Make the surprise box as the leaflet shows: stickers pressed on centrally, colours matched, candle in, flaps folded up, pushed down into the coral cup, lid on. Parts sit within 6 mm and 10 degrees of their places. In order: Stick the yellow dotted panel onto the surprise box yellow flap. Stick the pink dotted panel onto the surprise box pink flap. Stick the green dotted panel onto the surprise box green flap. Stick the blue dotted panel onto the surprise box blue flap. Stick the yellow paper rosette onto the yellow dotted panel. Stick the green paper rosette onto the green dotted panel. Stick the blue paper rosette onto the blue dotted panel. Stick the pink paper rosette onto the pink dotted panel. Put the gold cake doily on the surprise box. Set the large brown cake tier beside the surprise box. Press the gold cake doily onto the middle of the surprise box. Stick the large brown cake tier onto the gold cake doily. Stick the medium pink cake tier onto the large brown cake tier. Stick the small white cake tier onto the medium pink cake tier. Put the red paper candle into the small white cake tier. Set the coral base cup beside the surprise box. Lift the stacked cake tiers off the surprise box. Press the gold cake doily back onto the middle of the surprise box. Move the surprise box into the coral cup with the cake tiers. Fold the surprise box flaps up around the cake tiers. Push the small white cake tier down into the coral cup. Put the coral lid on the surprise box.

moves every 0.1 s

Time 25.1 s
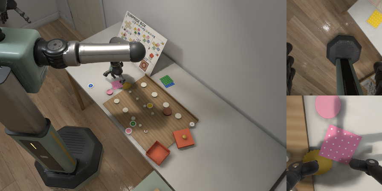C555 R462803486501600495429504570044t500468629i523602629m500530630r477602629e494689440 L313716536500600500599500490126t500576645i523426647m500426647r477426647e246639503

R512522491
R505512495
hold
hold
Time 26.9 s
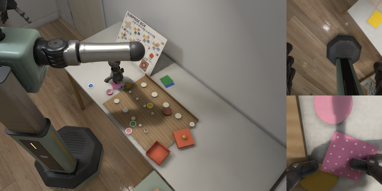C555 R462814484505600496430506571044t500468629i523602629m500530630r477602629e493692444 L312716536500600500599500490126t500576645i523426647m500426647r477426647e246639503

R499504499
R499503500
R500502499
Rm500502502
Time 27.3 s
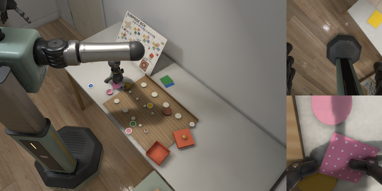C555 R462815484504600496430506571043t500468629i523602629m500529629r477602629e493692444 L312716536500600500599500490126t500576645i523426647m500426647r477426647e246639503

hold
Rm500503502
hold
R500500499m500503503
R499498499m500504503
R496500502m500504503
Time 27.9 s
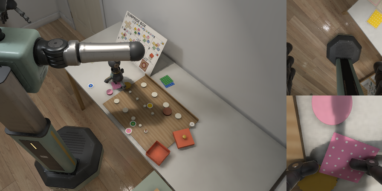C555 R462814484504600496430506571044t500468629i523602629m500530630r477602629e493692444 L312716536500600500599500490126t500576645i523426647m500426647r477426647e246639503

R493502506
R491504508e497505515
R490505508m500505503e497506515
R490504508e496506516
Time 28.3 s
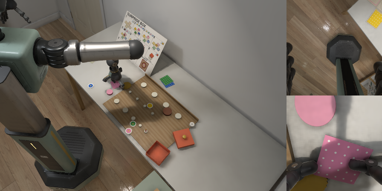C555 R459815488504600497430505571044t500466629i523603629m500528629r477602629e492693448 L312716536500600500599500490126t500576645i523426647m500426647r477426647e246639503

R490503509500500499500m500506504r500499501
R490503509
R490502508t500503499m500506504
R494499504
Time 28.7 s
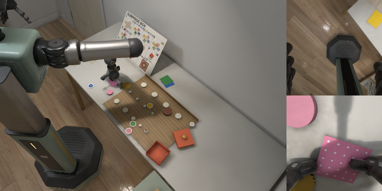C555 R455815492504600498430504571045t500466630i523603629m500529629r477602629e491694453 L312716536500600500599500490126t500576645i523426647m500426647r477426647e247639503

R499495499r500499501
R501488498t500502500i500499501m500500502
R501482497t500502500i500496504m500494499r500497503
R500486498t500500499i500500501m500498499r500501499
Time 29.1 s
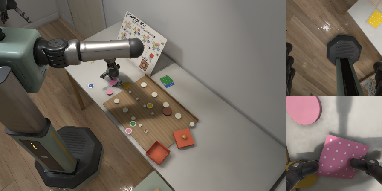C555 R455811491505600497430505571044t500468629i523602630m500531632r477601630e492693451 L312716536500600500599500490126t500576645i523426647m500426647r477426647e246639503

Rt500500499m500500499
hold
Rt500499500i500501499
R500499499
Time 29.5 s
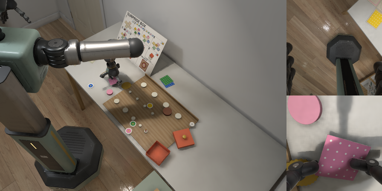C555 R455810491505600497430506571044t500468629i523601631m500530631r477602629e492693451 L312716536500600500599500490126t500576645i523426647m500426647r477426647e246639503

Ri500502498
hold
hold
R497502502501500501500
R494504504501500502500
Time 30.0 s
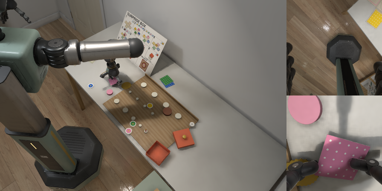C555 R455810492504600497430505571045t500468629i523601631m500530631r477602629e492693451 L312716536500600500599500490126t500576645i523426647m500426647r477426647e246639503

R494506504501500502500
R495507503501500502500
R496507502501500502500
R497506501
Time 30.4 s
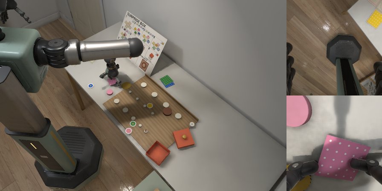C555 R453813493502600498430502571045t500468629i523601631m500530631r477602629e491694452 L312716536500600500599500490126t500576645i523426647m500426647r477426647e246639503

R498505501501500501500
R498504500
R499503499
R500503499
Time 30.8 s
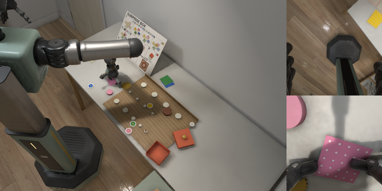C555 R452815494500600499430501571045t500467629i523601631m500530630r477602629e491695453 L312716536500600500599500490126t500576645i523426647m500426647r477426647e246639503

hold
hold
hold
R500499499500500500500m500501502
Rt500501500
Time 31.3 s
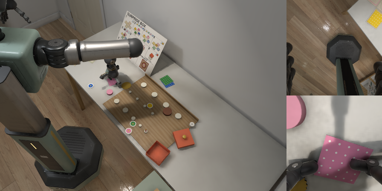C555 R452816494500600499430500571045t500467629i523601631m500530629r477602629e491695453 L312716536500600500599500490126t500576645i523426647m500426647r477426647e246639503

hold
Rm500502502
R499499499500500500500
Rt500501500
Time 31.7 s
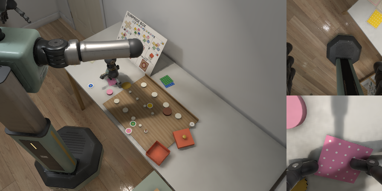C555 R453815494499600500430500571045t500468629i523601631m500530630r477602629e491695452 L312716536500600500599500490126t500576645i523426647m500426647r477426647e246639503

hold
hold
Rt500500501m500503502
R499501499500500499500t500496506m500507506
R499502499t500493509m500511510
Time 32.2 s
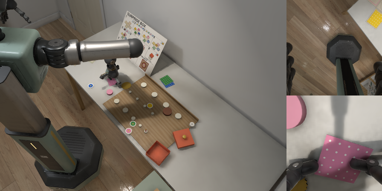C555 R452815494500600500430500571045t500467632i523601631m500530631r477602629e491695452 L312716536500600500599500490126t500576645i523426647m500426647r477426647e246639503

Rm500513511
R500503499499500499500t500493506m500516510
Rt500492504m500518508
Rt500490503m500520507
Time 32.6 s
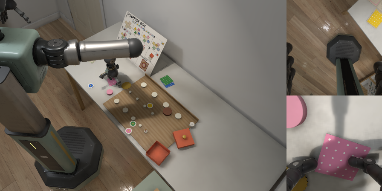C555 R452814494500600500430500571047t500464637i523601631m500529636r477602629e491694452 L312716536500600500599500490126t500576645i523426647m500426647r477426647e246639503

Rt500490502m500522507
R500508498t500490500m500524506
Rt500494498m500526505
Rt500496497m500527505
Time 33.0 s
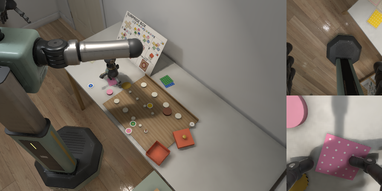C555 R452814494500600500430500571054t500458636i523601631m500530637r477602629e491694452 L312716536500600500599500490126t500576645i523426647m500426647r477426647e247639503

R500507499t500500496m500528504
R499506499t500503497m500529504
R498504500t500503501m500529504
R498502500m500527503
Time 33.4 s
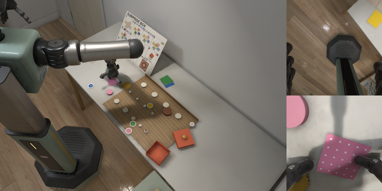C555 R453813494499600500430499571064t500460634i523601631m500541638r477602629e492694451 L312716536500600500599500490126t500576645i523426647m500426647r477426647e247639503

hold
R499503500
Rt500501501m500510502
Rm500504502
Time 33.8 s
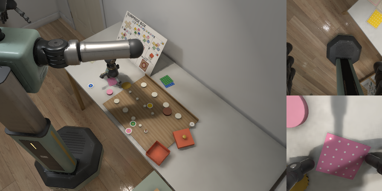C555 R452813494499600500430499571078t500460636i523601631m500556640r477602629e492694451 L312716536500600500599500490126t500576645i523426647m500426647r477426647e246639503

Rm500493501
R499502499m500489500
R499500499499498499500t500499502m500488502
R500493498499492499500m500486502
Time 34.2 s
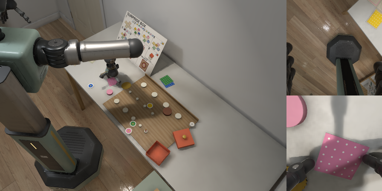C555 R452813494500600500428500569072t500460638i523601631m500550641r477602629e492694452 L312716536500600500599500490126t500576645i523426647m500426647r477426647e246639503

R501486498500485500500m500486502
R500486500500476500500m500491500
R498491499500468500500m500496499
R498494501500465500500m500500499
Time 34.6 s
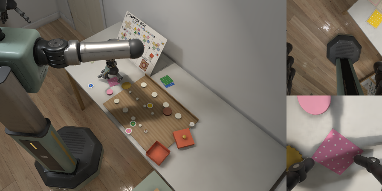C555 R452808494499600500407499536061t500459639i523601631m500538641r477602629e492693449 L312716536500600500599500490126t500576645i523426647m500426647r477426647e246639503

R498494501500466499500
R497495502500465499500
R496496502500466500500e499497507
R495497503500467500500e498496510
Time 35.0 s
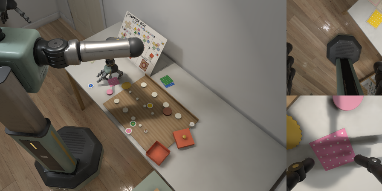C555 R451807495500600500401500484062t500459639i523601630m500539641r477602629e492692450 L312716536500600500599500490126t500576645i523426647m500426647r477426647e246639503

R495498503500470500500
R497499501500483500500
R498500500500495500500
hold
